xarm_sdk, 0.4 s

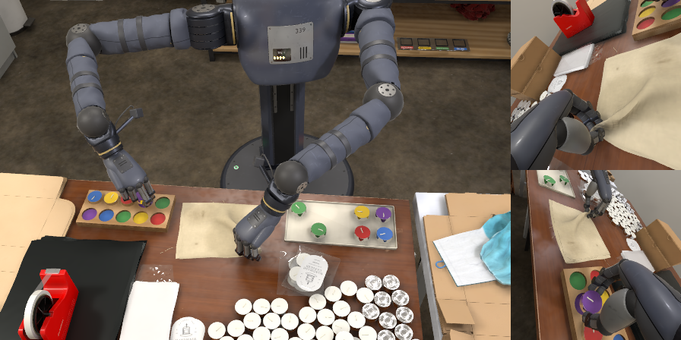R 454 -426 51, 0 1 -100, 81 58 1, 32, tips 14 21 125, 24 67 126, 6 68 126, -10 40 64, -21 39 59. L 618 -166 16, 0 0 -100, -47 88 0, 0, tips 16 -42 122, 21 -58 125, 4 -56 125, -13 -52 121, -28 -54 109. Base. Camera 1263 -165 1032, -66 2 -76, 10 99 -5
right.set_servo_cartesian([453.5, -426.4, 51.0, 179.5, -0.5, 125.7])
right.set_gripper_position(284)
right.move_thumb(14.2, 20.6, 124.7)
right.move_index(24.1, 66.9, 126.1)
right.move_middle(6.3, 68.4, 125.7)
right.move_ring(-10.0, 40.4, 64.4)
right.move_little(-21.4, 39.3, 58.5)
left.set_servo_cartesian([618.1, -166.2, 16.0, -179.9, 0.0, -152.2])
left.set_gripper_position(0)
left.move_thumb(16.4, -42.4, 122.5)
left.move_index(21.5, -57.6, 125.2)
left.move_middle(4.0, -56.2, 124.7)
left.move_ring(-12.7, -51.7, 121.4)
left.move_little(-27.6, -54.3, 109.3)
base.move(0.0, 0.0, 0.0)

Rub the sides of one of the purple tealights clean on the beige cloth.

right.set_servo_cartesian([466.6, -410.4, 62.5, 179.6, -1.1, 125.2])
right.set_gripper_position(150)
right.move_thumb(15.1, 26.0, 124.0)
right.move_index(23.1, 62.7, 125.2)
right.move_middle(6.3, 67.1, 125.1)
right.move_ring(-10.0, 40.2, 63.9)
right.move_little(-20.8, 39.3, 58.2)
left.set_servo_cartesian([618.3, -166.2, 15.0, -180.0, 0.0, -152.2])
left.move_thumb(17.0, -53.3, 118.3)
left.move_index(20.3, -49.5, 122.1)
left.move_middle(4.2, -52.4, 122.9)
left.move_ring(-12.7, -52.1, 121.4)
left.move_little(-27.6, -54.2, 109.4)
base.move(-0.1, 0.0, 0.0)
